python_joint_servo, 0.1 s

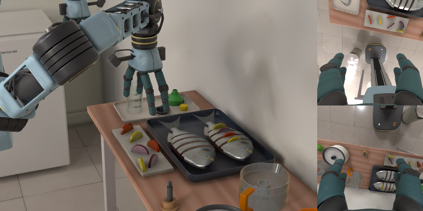R joints -18 129 37 110 129 -89 -52, 397 -263 306, 0 -1 -100, 0 100 -1, 112, tips 19 -66 131, 19 66 131, -19 66 131, -19 -66 131. L joints 137 36 -104 102 -51 97 -27, 388 126 346, 0 -1 -100, 0 -100 1, 112, tips 19 66 131, 19 -66 131, -19 -66 131, -19 66 131. Torso joints 674. Base. Camera -171 -1295 808, 46 79 -40, 86 -51 0
right.servo_j([-0.318, 2.245, 0.647, 1.917, 2.246, -1.556, -0.902])
right.gripper.move(0.112)
right.move_thumb(0.019, -0.066, 0.131)
right.move_index(0.019, 0.066, 0.131)
right.move_middle(-0.019, 0.066, 0.131)
right.move_ring(-0.019, -0.066, 0.131)
left.servo_j([2.385, 0.637, -1.820, 1.776, -0.890, 1.696, -0.470])
left.gripper.move(0.112)
left.move_thumb(0.019, 0.066, 0.131)
left.move_index(0.019, -0.066, 0.131)
left.move_middle(-0.019, -0.066, 0.131)
left.move_ring(-0.019, 0.066, 0.131)
torso.move(0.674)
base.move(0.000, 0.000, 0.000)

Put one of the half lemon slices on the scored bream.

right.servo_j([-0.317, 2.240, 0.645, 1.916, 2.243, -1.557, -0.906])
left.servo_j([2.385, 0.630, -1.820, 1.772, -0.889, 1.696, -0.468])
base.move(0.033, -0.031, 0.000)
